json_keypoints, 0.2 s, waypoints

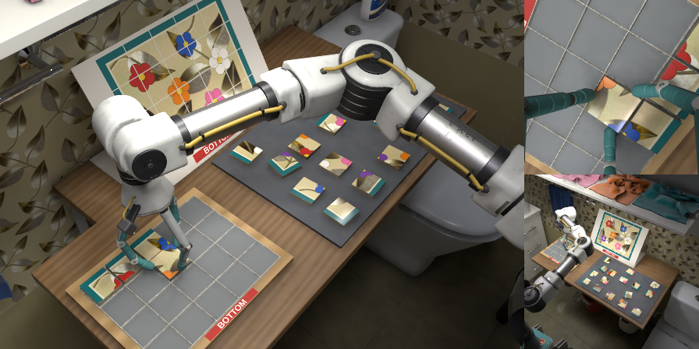R 637 20 35, -15 2 -99, 98 -12 -15, 52, tips 0 -29 199, 31 16 200, -31 15 199. Base. Camera 204 388 859, 36 -56 -74, -84 -55 1
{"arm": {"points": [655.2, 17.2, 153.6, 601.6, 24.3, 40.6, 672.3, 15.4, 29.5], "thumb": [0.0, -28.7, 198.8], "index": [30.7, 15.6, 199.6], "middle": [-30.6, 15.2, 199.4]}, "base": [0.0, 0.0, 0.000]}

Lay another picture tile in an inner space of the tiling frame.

{"arm": {"points": [657.1, 17.2, 148.9, 608.8, 23.4, 35.6, 664.7, 16.3, 25.8], "thumb": [0.0, -28.6, 198.8], "index": [24.8, 14.8, 198.7], "middle": [-23.6, 13.7, 198.3]}, "base": [0.0, -0.1, 0.000]}
